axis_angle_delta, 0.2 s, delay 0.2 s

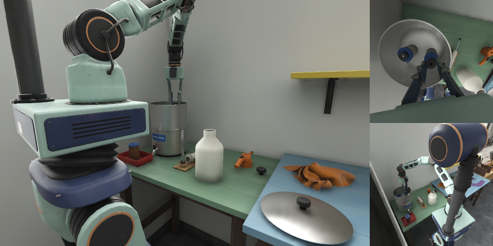R 550 279 287, 0 0 -100, 56 -83 0, 28. Base. Camera -176 -486 388, 71 68 -20, 69 -72 -1

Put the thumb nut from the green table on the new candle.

position: 0.0 0.0 -0.9; gripper: 0.0
base: 0.0 0.0 0.0
